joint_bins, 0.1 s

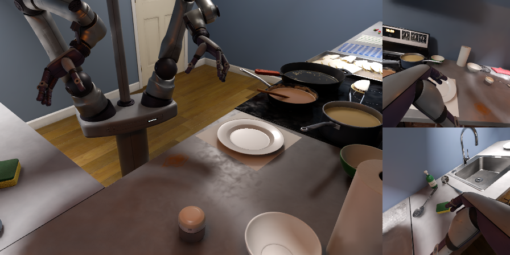R joints -25 3 107 111 -82 -4, 427 -301 204, 78 -15 -61, -38 -89 -26, 106, tips 16 -12 136, 28 115 137, 5 116 138, -18 116 134. L joints -6 -5 118 138 -15 -98, 471 169 200, 44 -57 -70, -81 -59 -2, 106, tips 17 12 136, 28 -115 137, 5 -116 138, -18 -116 134. Camera 1311 -328 564, -76 40 -52, 47 88 0

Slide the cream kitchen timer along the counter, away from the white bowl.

128 128 128 128 128 128 255 128 128 128 128 128 128 128 128 128 128 128 128 128 128 128 128 128 128 255 128 128 128 128 128 128 128 129 128 128 128 128
